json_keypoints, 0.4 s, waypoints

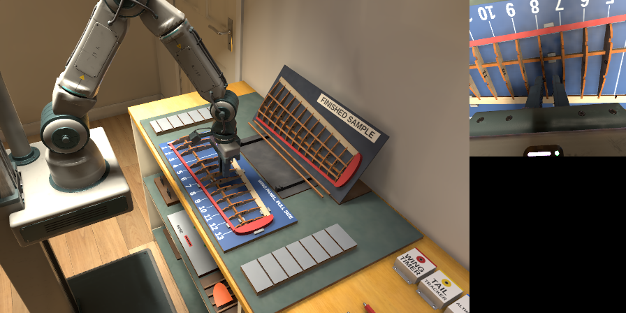R 447 -151 67, 0 0 -100, 2 100 0, 15. Base. Camera 65 -926 801, 37 69 -62, 89 -46 2
{"arm": {"points": [447.5, -151.0, 186.9, 446.6, -167.9, 66.9, 447.2, -133.4, 67.0]}, "base": [0.0, 0.0, 0.000]}

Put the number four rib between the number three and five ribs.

{"arm": {"points": [495.4, -45.1, 195.4, 488.6, -60.3, 75.3, 503.5, -29.2, 75.4]}}
